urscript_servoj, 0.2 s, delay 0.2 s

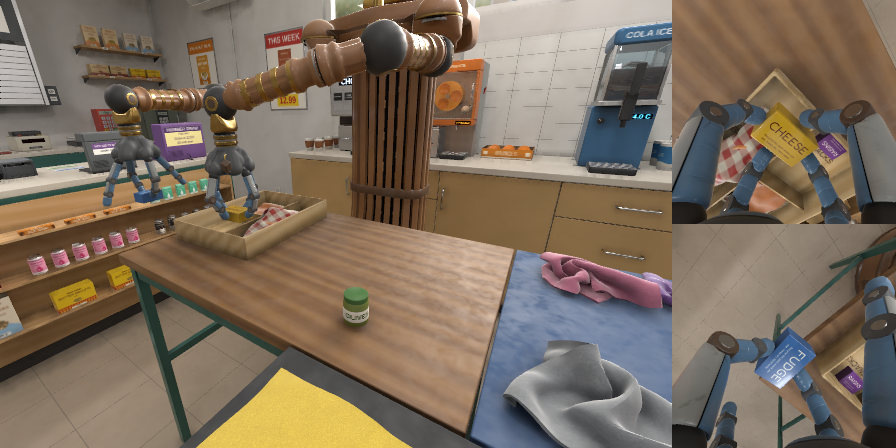R joints 51 77 -86 72 76 -91 -73, 783 -452 147, -3 0 -100, -6 100 0, 40, tips 0 -30 179, 128 0 172, 0 30 178, -121 0 176. L joints 9 87 -104 77 90 -76 -106, 715 -89 126, -1 1 -100, 100 8 0, 57, tips 0 40 177, 45 0 178, 0 -36 176, -45 0 178. Torso joints 391. Base. Camera 1230 616 391, -77 -53 -36, -57 82 -2
servoj([0.8974, 1.3369, -1.5018, 1.2616, 1.3332, -1.5910, -1.2745]) # right
rq_move(202) # right
set_thumb([0.000, -0.030, 0.179]) # right
set_index([0.128, 0.000, 0.172]) # right
set_middle([0.000, 0.030, 0.178]) # right
set_ring([-0.121, 0.000, 0.176]) # right
servoj([0.1539, 1.5225, -1.8224, 1.3512, 1.5764, -1.3184, -1.8568]) # left
rq_move(181) # left
set_thumb([0.000, 0.040, 0.177]) # left
set_index([0.045, 0.000, 0.178]) # left
set_middle([0.000, -0.036, 0.176]) # left
set_ring([-0.045, 0.000, 0.178]) # left
set_torso([0.391])
set_base([0.000, 0.000, 0.0000])

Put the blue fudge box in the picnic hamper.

rq_move(222) # right
set_thumb([0.000, -0.023, 0.175]) # right
set_index([0.128, 0.000, 0.171]) # right
set_middle([0.002, 0.019, 0.173]) # right
set_ring([-0.120, 0.000, 0.176]) # right
servoj([0.0348, 1.5137, -1.8192, 1.2972, 1.5756, -1.3138, -1.7981]) # left
set_index([0.036, 0.000, 0.175]) # left
set_ring([-0.036, 0.000, 0.175]) # left
set_base([0.000, 0.000, 0.0001])
